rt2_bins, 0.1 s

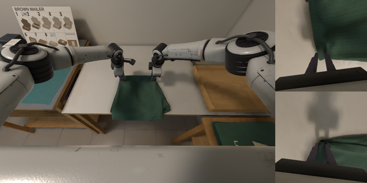R 630 -109 816, 24 0 -97, -97 0 -24, 27. L 630 110 815, 24 0 -97, -97 0 -24, 27. Base. Head 0 56. Camera 141 0 1360, 56 0 -83, 0 -100 0

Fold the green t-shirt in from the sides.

0 129 128 128 128 129 128 191 129 128 128 128 129 128 192 128 128 128 128 128
